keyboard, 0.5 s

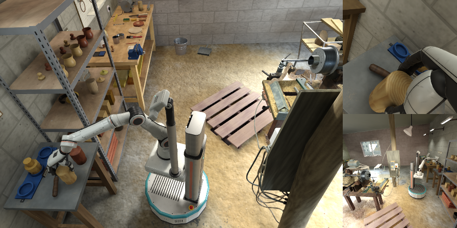R -780 1225 687, 0 100 -1, -99 -1 -16, 80, tips 21 14 176, 34 116 178, 9 116 178, -14 60 79, -31 59 72. Base. Camera 1387, -4 72 69, 100 5 0

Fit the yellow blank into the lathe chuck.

> r46 x15
